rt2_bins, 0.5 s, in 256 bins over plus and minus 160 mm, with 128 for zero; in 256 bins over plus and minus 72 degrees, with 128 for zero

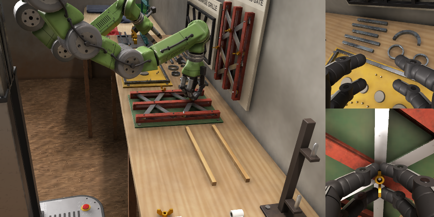R 587 -28 906, -1 0 -100, 89 46 -1, 0, tips 18 -6 146, 18 7 147, -18 6 146, -18 -7 146. L 532 362 1040, 62 45 -64, 32 -89 -31, 36, tips 18 26 147, 18 -26 147, -18 -26 147, -18 26 146. Base. Camera 131 -1098 1447, 27 84 -46, 96 -28 5

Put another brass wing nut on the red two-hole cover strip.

0 128 128 128 128 128 50 255 128 128 128 128 128 128 128 128 128 128 128 128 128 128 128 128 128 128 182 128 128 128 128 128 128 128 128 128 128 128 128 128 128 128
